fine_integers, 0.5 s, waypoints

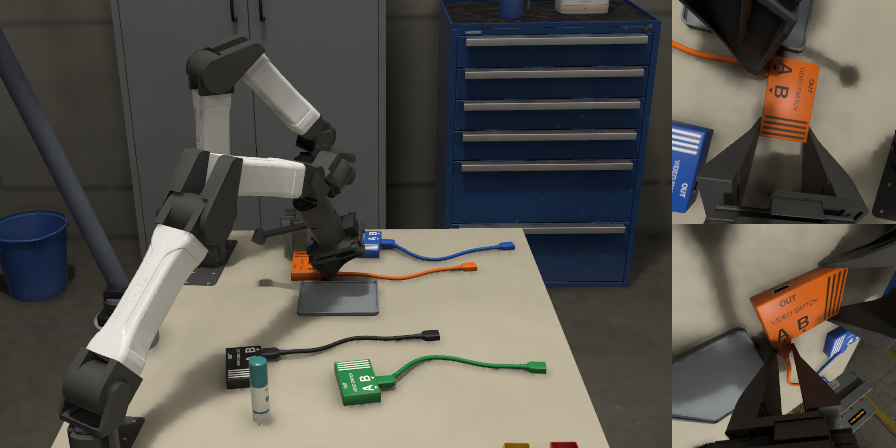R 298 243 20, 31 44 -84, -10 90 43, 21. L 250 311 14, 4 -44 -90, -100 -9 0, 55. Camera 502 -1209 756, -12 91 -40, 99 12 -2
29815,24342,1978,-329,27367,6447,2056,24972,31090,1384,20659,-18843,4790,5477

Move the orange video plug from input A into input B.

38482,24176,6600,1558,24937,7283,1056,24402,31088,1386,20080,-19493,4491,4459
